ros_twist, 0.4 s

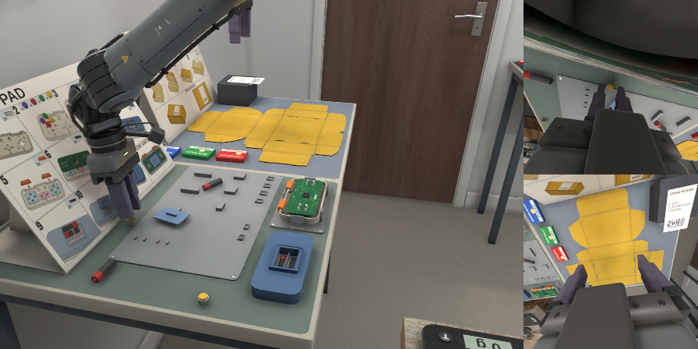R 369 -268 257, 0 0 -100, 0 -100 0, 94. L 422 321 35, -17 1 -99, 8 -100 -2, 22. Base. Camera 9 964 470, 21 -87 -45, -97 -24 0

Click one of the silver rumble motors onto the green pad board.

right_twist: {linear: {x: 0.000, y: 0.000, z: 0.000}, angular: {x: 0.00, y: 0.00, z: 0.00}}
right_gripper: {position: 0.094}
left_twist: {linear: {x: -0.004, y: 0.000, z: -0.029}, angular: {x: 0.00, y: 0.00, z: 0.00}}
left_gripper: {position: 0.022}
cmd_vel: {linear: {x: 0.000, y: 0.000}, angular: {z: 0.000}}
